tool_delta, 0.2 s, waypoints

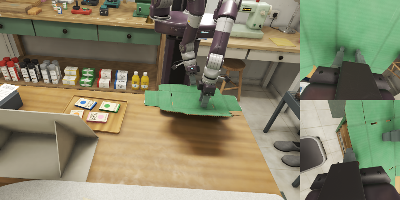R 294 658 968, 28 85 -44, -7 -44 -90, 0. L 309 638 810, 0 100 0, 2 0 100, 37. Base. Camera 1473, 4 62 78, 100 -7 0

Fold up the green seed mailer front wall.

R506516486503501500500 L500501508500500500499 B500500500
